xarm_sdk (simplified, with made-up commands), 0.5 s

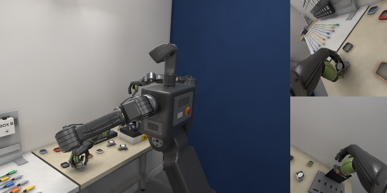R 538 -310 287, 37 0 -93, 93 0 37, 16, tips 15 31 125, 24 62 125, 6 62 125, -10 40 66, -22 39 59. L 354 321 29, -1 0 -100, -44 -90 0, 37, tips 15 -21 124, 24 -72 125, 6 -74 125, -10 -40 66, -21 -39 60. Base. Camera -532 947 657, 58 -78 -23, -80 -60 3
right.set_servo_cartesian([538.1, -310.1, 286.8, 158.2, 0.0, 90.1])
right.set_gripper_position(140)
right.move_thumb(15.2, 31.3, 124.6)
right.move_index(23.5, 62.0, 125.2)
right.move_middle(6.5, 62.2, 125.4)
right.move_ring(-9.9, 39.9, 66.0)
right.move_little(-21.6, 38.9, 59.5)
left.set_servo_cartesian([354.2, 320.6, 29.0, -179.9, 0.4, -25.9])
left.set_gripper_position(329)
left.move_thumb(15.1, -20.9, 124.3)
left.move_index(23.8, -72.3, 125.3)
left.move_middle(6.3, -73.8, 124.8)
left.move_ring(-9.9, -40.0, 66.4)
left.move_little(-21.4, -39.2, 59.8)
base.move(0.0, 0.0, 0.0)

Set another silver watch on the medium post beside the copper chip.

right.set_servo_cartesian([538.2, -310.1, 286.7, 158.2, 0.0, 90.1])
right.set_gripper_position(142)
right.move_thumb(15.3, 31.2, 124.6)
right.move_index(23.5, 61.5, 125.1)
right.move_middle(6.5, 62.3, 125.5)
right.move_ring(-9.9, 39.9, 65.9)
right.move_little(-21.4, 38.8, 59.5)
left.set_servo_cartesian([354.2, 320.7, 29.1, -179.9, 0.4, -25.9])
left.set_gripper_position(256)
left.move_thumb(15.1, -22.2, 124.4)
left.move_index(24.0, -69.6, 125.5)
left.move_middle(6.2, -66.1, 124.9)
left.move_ring(-9.9, -40.0, 66.5)
left.move_little(-21.5, -39.3, 59.9)
base.move(0.0, -0.1, 0.0)
